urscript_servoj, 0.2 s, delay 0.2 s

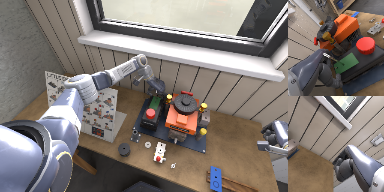R joints 98 67 -106 116 18 -37 52, 483 -365 188, 41 -6 -91, 91 -10 41, 0, tips 21 44 80, 17 48 125, 6 44 74, -10 40 66, -22 38 60. L joints 22 71 -82 40 109 -73 -83, 594 112 99, 0 0 -100, 4 100 0, 32, tips 16 -15 108, 16 -79 109, 6 -44 75, -10 -40 66, -21 -39 60. Torso joints 620. Base. Camera 107 24 690, 61 21 -76, 32 -95 0
servoj([1.7187, 1.1720, -1.8570, 2.0250, 0.3076, -0.6480, 0.9098]) # right
rq_move(255) # right
set_thumb([0.021, 0.044, 0.080]) # right
set_index([0.017, 0.048, 0.125]) # right
set_middle([0.006, 0.044, 0.074]) # right
set_ring([-0.010, 0.040, 0.066]) # right
set_little([-0.022, 0.038, 0.060]) # right
servoj([0.3894, 1.2376, -1.4341, 0.7020, 1.8992, -1.2687, -1.4496]) # left
rq_move(171) # left
set_thumb([0.016, -0.015, 0.108]) # left
set_index([0.016, -0.079, 0.109]) # left
set_middle([0.006, -0.044, 0.075]) # left
set_ring([-0.010, -0.040, 0.066]) # left
set_little([-0.021, -0.039, 0.060]) # left
set_torso([0.620])
set_base([0.000, 0.000, 0.0000])

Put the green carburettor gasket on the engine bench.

set_middle([0.006, 0.044, 0.075]) # right
servoj([0.3703, 1.2096, -1.4268, 0.6627, 1.8896, -1.2547, -1.4826]) # left
rq_move(170) # left
set_thumb([0.015, -0.015, 0.109]) # left
